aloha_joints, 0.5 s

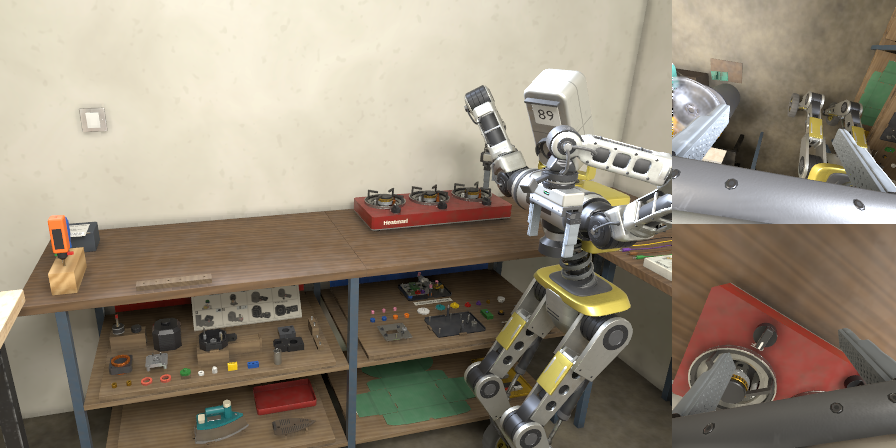R joints -14 143 -120 100 36 58 87, -87 -599 175, 0 -1 -100, 70 71 -1, 110. L joints 0 125 27 104 132 -103 28, 321 346 344, 0 0 -100, 0 -100 0, 110. Torso joints 363. Base. Camera 1034 1285 789, -24 -90 -35, -97 25 1
[0.002, 2.183, 0.471, 1.813, 2.296, -1.797, 0.480, 1.00, -0.237, 2.492, -2.091, 1.740, 0.621, 1.017, 1.517, 1.00, 0.363, 0.000, 0.000, 0.000]

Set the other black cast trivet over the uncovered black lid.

[0.002, 2.183, 0.471, 1.813, 2.297, -1.797, 0.480, 1.00, -0.353, 2.544, -2.095, 1.867, 0.707, 1.048, 1.418, 1.00, 0.363, 0.000, 0.000, 0.000]
